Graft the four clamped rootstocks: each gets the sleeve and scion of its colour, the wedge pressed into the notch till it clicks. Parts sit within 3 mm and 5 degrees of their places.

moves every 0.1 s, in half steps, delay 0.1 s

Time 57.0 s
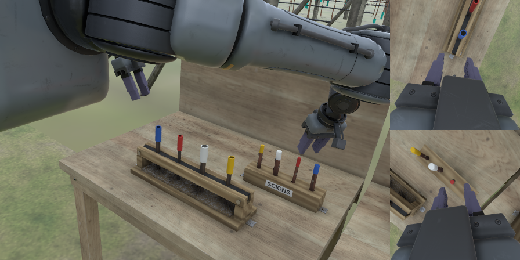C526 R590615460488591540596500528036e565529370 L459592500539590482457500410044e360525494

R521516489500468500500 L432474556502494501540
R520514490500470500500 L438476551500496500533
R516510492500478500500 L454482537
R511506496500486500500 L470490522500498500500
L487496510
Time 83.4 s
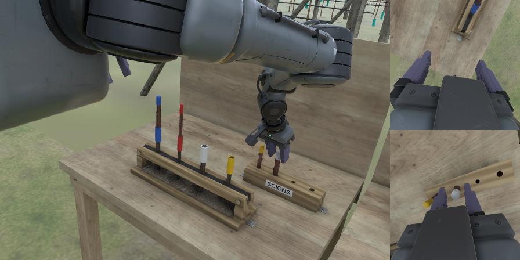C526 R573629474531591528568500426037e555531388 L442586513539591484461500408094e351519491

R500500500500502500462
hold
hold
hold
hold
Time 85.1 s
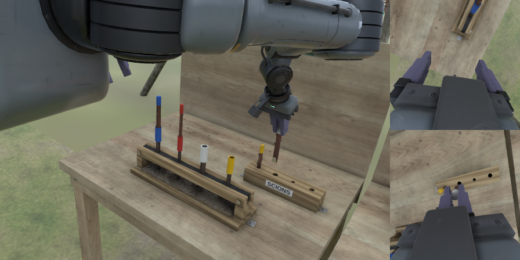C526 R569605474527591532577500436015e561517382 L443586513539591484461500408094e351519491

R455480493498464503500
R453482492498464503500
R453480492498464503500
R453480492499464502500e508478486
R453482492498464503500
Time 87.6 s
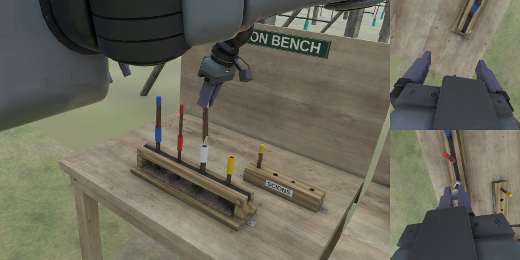C526 R511584461474595515564506577015e559500385 L442586513539591484461500408094e351519491

hold
hold
R501506498498502499500
R502510497498504499500
R501512498
R502512501
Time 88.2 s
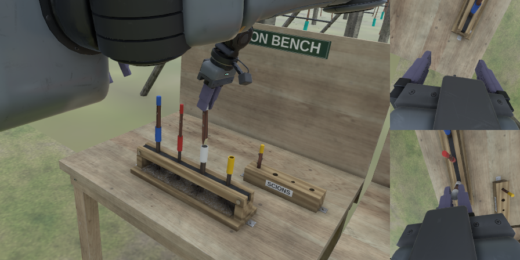C526 R512586460474596515566506575015e559501385 L442586513539591484461500408094e351519491

R502510501
R500508500
hold
R500502500
hold
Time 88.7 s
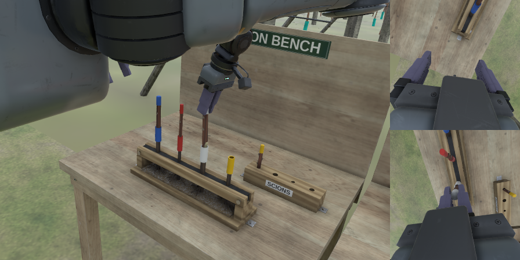C526 R512588460475596515566506575015e559502385 L442586513539591484461500408094e351519491

hold
R500506497
R502512494
R502516494
R501514496
R500512497
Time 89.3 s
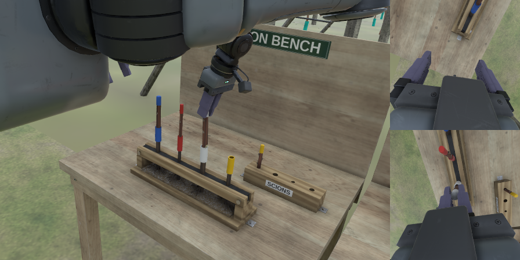C526 R512591460474595515566505575015e560504384 L442586513539591484461500408094e351519491

R500510497
R500508497502500501500
R502506497508500503500
R505506494512500504500
R505506491515500507500
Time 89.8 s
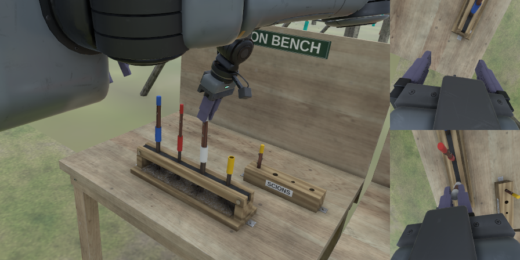C526 R512593459473594519565503576015e562506380 L443586513539591484461500408094e351519491

R503510492512500504500
R501514496506500502500
R500520497502500501500
R500526497
Re500508503
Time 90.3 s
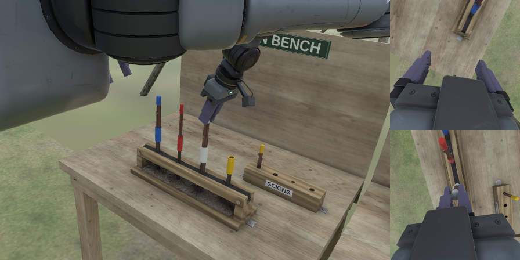C526 R513594458469592526565500576015e565508375 L443586514539591484461500408094e351519491

hold
hold
R500512497
R500504497
R501500498
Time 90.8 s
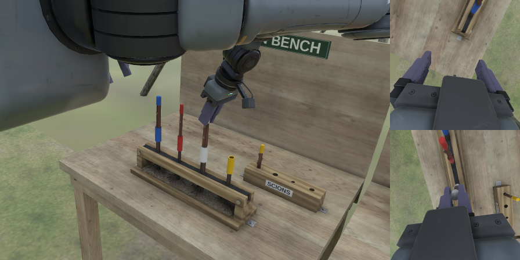C526 R513594458470591527565500576015e565508375 L442586514539591484461500408094e351520491

R501496498
R501494498
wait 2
R501496498
R501498498500500500523
R501500498
hold
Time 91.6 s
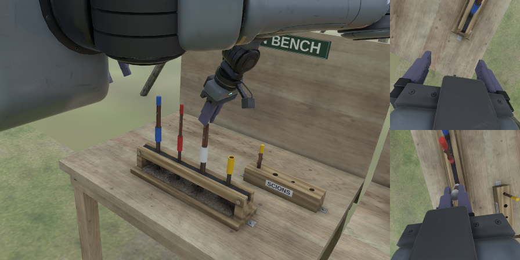C526 R513594458470591527565499576015e565508375 L442586514539591484461500408094e351519491

hold
hold
hold
hold
hold
hold
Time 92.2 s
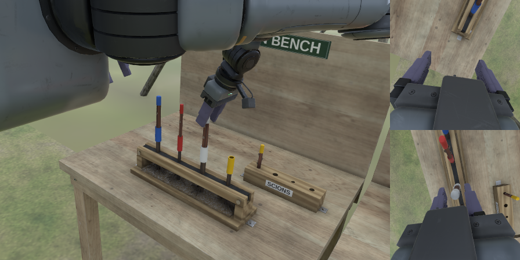C526 R513594457470592526565500576038e565508375 L442586513539591484461500408094e351519491

R500482500500500500496
R500464500
R503442502500502500500e498464496
R506430505500504500500
R520450510500512500500
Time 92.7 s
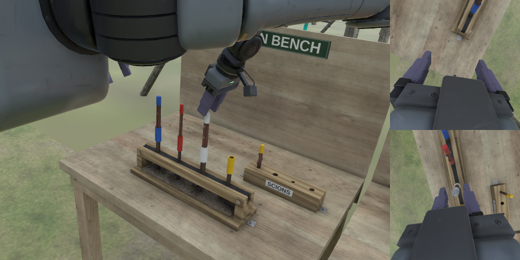C526 R514582458470592527567499575034e565501374 L442586513539591484461500408094e351520491

R534484518500520500500
R548518527500528500500
R557544534499534502500
R562556535500536500500
R562556535502538501500e500528507
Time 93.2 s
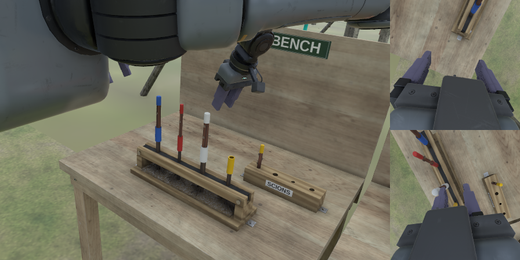C526 R527588465478592534584500554034e566506374 L442586513539591484461500408094e351520491

R562556535502538501500 Le500500500
R563556536503536500500
R563558533501536498500
R563552536501538498500e488528519
R563556536502538501500e486528525
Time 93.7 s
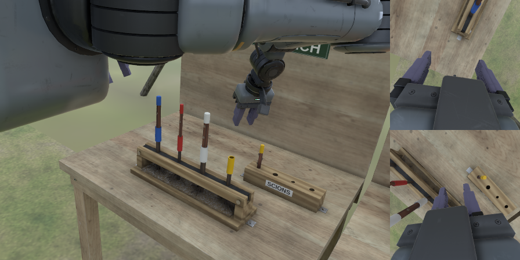C526 R545603475491591540598500521034e564515378 L442586513539591484461500408094e351519491

R563556533502538501500
R560554531501536498500
R554546529501532498500
R540536523501524498500
R526524515501516498500
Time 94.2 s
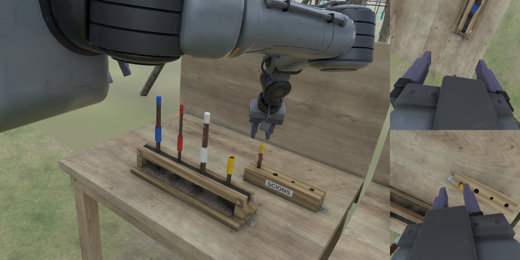C526 R560617483504591542600500490034e558524385 L442586514539591484461500408094e351520491

R512510507
R504504501500502500500
hold
hold
hold
hold
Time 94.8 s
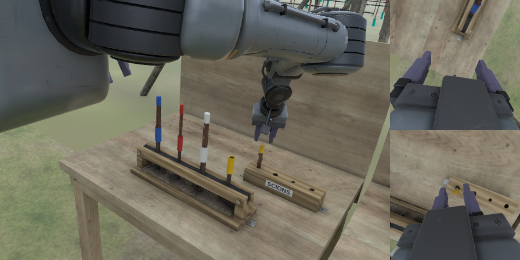C526 R561618484506591542599500487034e558525386 L442586513539591484461500408094e351520491

R500512500
R498526499
R496536499
R497538500
R500532500
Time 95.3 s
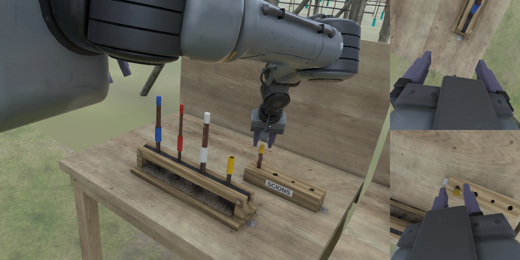C526 R561625484506591542599500487034e556530388 L442586513539591484461500408094e351520491

R500524500
R500514500
hold
hold
R500500500500500500466
hold
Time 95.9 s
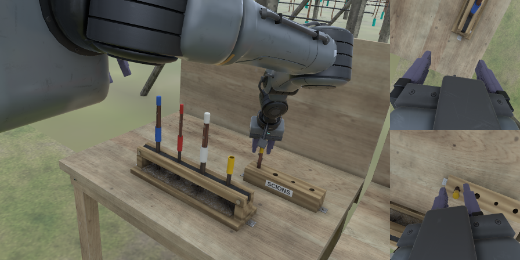C526 R561629484506591542599500487034e555532388 L443586513539591484461500408094e351520491

hold
hold
hold
hold
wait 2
R500482500
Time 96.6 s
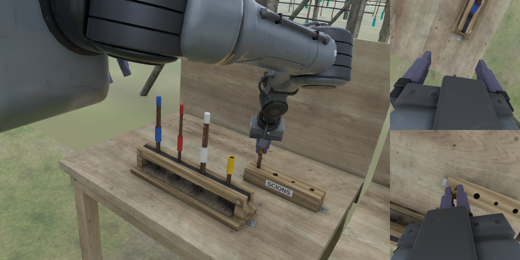C526 R561629484506591542599500487011e555532388 L442586513539591484461500408094e351520491

R500462500e510472493
R500434500e517456488
R500416497e521450486
R495414491499492502500
R485422481499484502500
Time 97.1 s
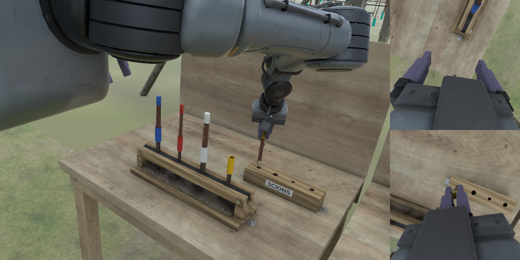C526 R560611483505591542599500489011e560521384 L442586514539591484461500408094e351519491

R473442469499476502500
R465458463496468502500
R460466457496462502500
R461468455496462502500e516468469
R461470452496462502500
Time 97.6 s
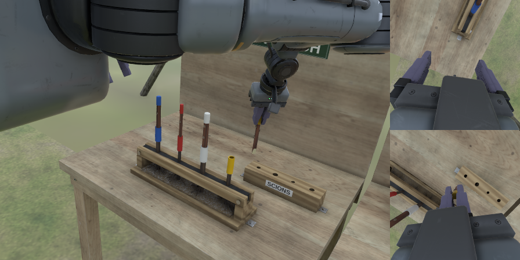C526 R551598472491592539598501519011e565512375 L442586513539591484461500408094e351519491

R460468454494462501500
R460470454494462501500
R461470455494462501500
R463468454494462501500
R461468452494462501500
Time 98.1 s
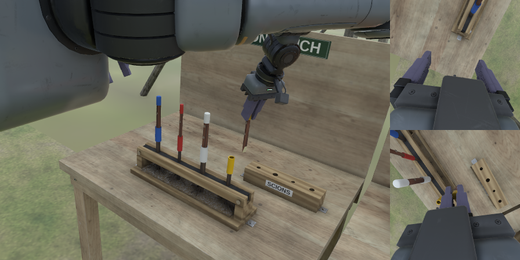C526 R540589459479593529585503553011e568505369 L442586513539591484461500408094e351519491

R461468452494462501500e503470487
R464472452494462501500e500470490
R469480458496466499500
R473490466497472500500
R481500478497482500500
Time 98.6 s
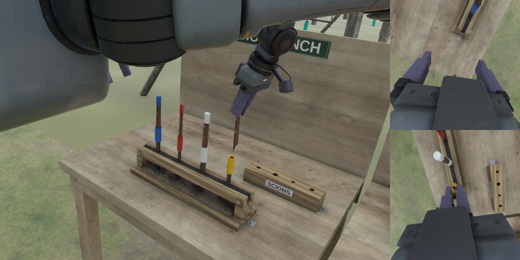C526 R531583448471594517563505578011e568499366 L442586513539591484461500408094e351520491

R491510488498490499500
R495508496
hold
hold
hold
R502506501500512500500
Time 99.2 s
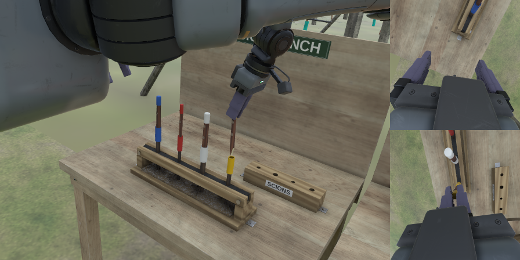C526 R529584446471594515559506580011e568500366 L442586513539591484461500408094e351520491

R503512502500520500500
R502514501500514500500
R500512500
R500510500
R502508501
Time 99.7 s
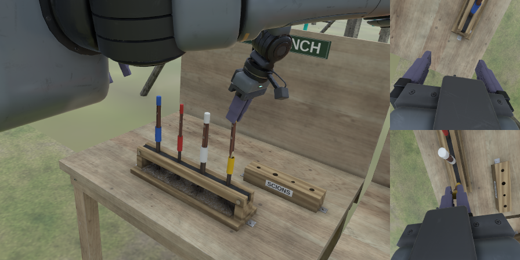C526 R530587446472594518567506574011e568502365 L442586513539591484461500408094e351520491

R502506501
R500502500
hold
hold
R501506496
R502512494
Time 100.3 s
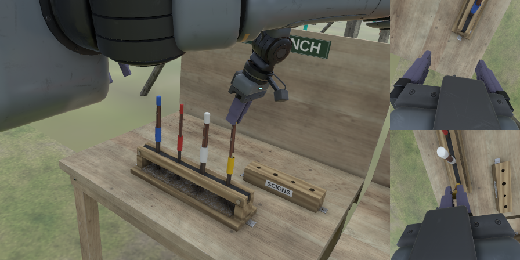C526 R530588446472594518567506574011e569503365 L442586513539591484461500408094e351520491

R502516494
R500514497
R500512497
R500510497
R501508498503500500500
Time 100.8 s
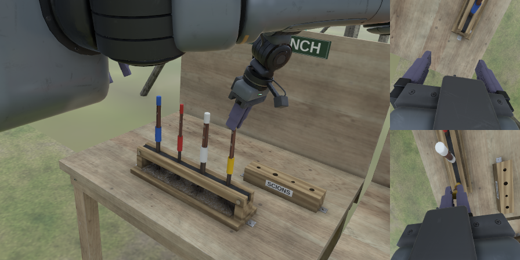C526 R530592445472594518567505574011e569505364 L442586514539591484461500408094e351520491

R501508498504500501500
R501508496509500502500
R502508494512500504500
R502510494510500503500
R501516496506500502500
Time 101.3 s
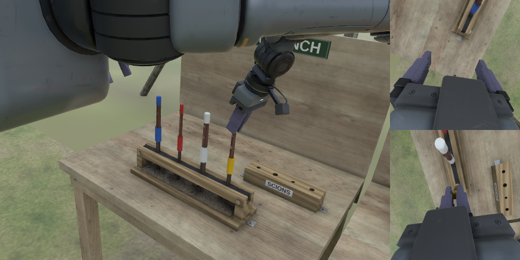C526 R531593444470592525567501574011e571507358 L443586513539591484461500408094e351519491

R500522497
R500524500e499504504
hold
R500524497
R500522497
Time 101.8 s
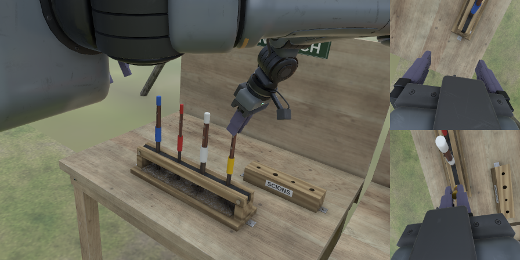C526 R531594444469591527567501575011e571507357 L443586513539591484461500408094e351520491

hold
R501520498
R501512498
R501506498
R501500498
R501496498
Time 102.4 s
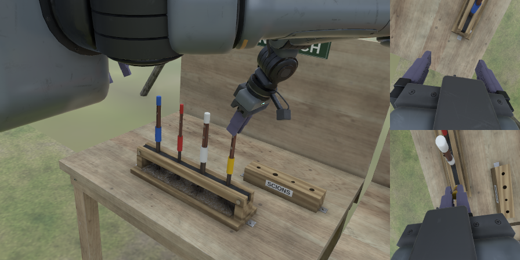C526 R531594444469591527567500574011e571507357 L442586514539591484461500408094e351520491

hold
hold
R500498500
R500500500498500499527
hold
hold
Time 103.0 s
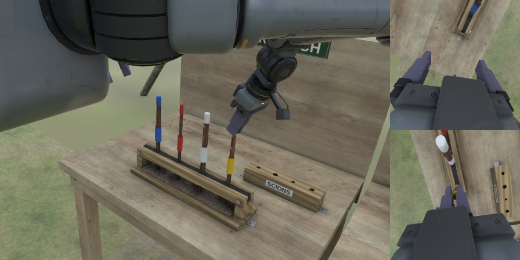C526 R531594444470591527567500574011e571507357 L443586513539591484461500408094e351519491

hold
hold
hold
hold
hold
R500488500
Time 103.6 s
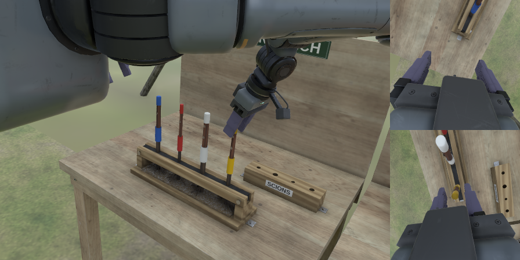C526 R531594444470592527567500574038e571507357 L442586513539591484461500408094e351520491

R501474498
R501454498
R504440495
R508436483
R513442467500500500540
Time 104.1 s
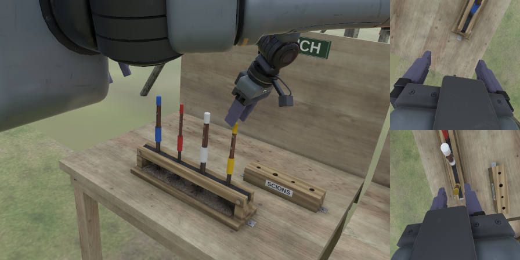C526 R531583443470592527567500574038e571502353 L442586514539591484461500408094e351520491

R518454453500500500540e503478447
R519464449500500500540e502482441
R516476457499500502540e500490454
R512486471499500502535
R505492486
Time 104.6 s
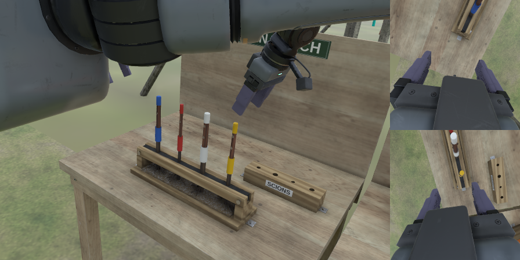C526 R536572431470592527567500574078e572498340 L442586513539591483461500408094e351519491

hold
hold
hold
hold
hold
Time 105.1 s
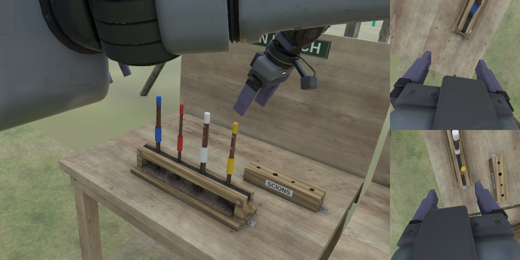C526 R536571430470592527567501574090e572498339 L442586513539591484461500408094e351519491

hold
hold
hold
hold
hold
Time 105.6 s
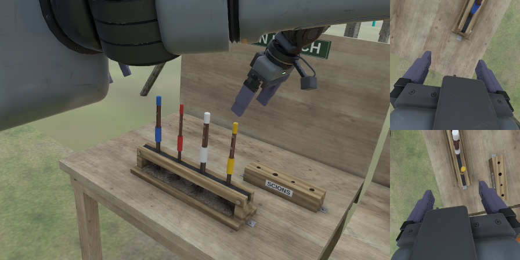C526 R536571430470592527567501574094e572498339 L442586513539591484461500408094e351519491

hold
hold
hold
